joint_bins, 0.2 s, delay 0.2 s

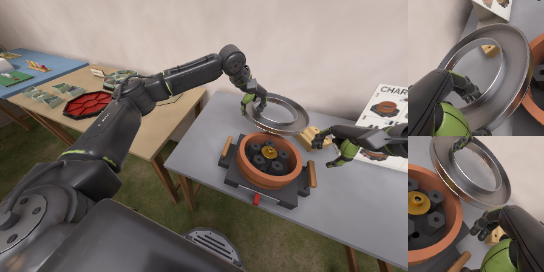R joints 114 66 -103 125 80 -61 41, 444 -210 178, 0 2 -100, 92 38 1, 48, tips 15 15 124, 24 78 125, 6 78 125, -10 40 66, -21 39 59. L joints 87 26 -73 83 82 -67 3, 569 25 176, 2 -1 -100, -61 79 -2, 42, tips 14 -18 124, 24 -75 126, 7 -75 126, -10 -42 56, -22 -42 51. Torso joints 397. Base. Head 23 48. Camera 97 29 514, 61 26 -75, 39 -92 0

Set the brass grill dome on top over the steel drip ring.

126 150 131 123 126 124 117 128 128 128 128 128 128 128 128 128 128 128 128 128 128 128 128 124 138 134 157 137 124 124 71 128 128 128 128 128 128 128 128 128 128 128 128 128 128 128 128 128 128 128 128 128
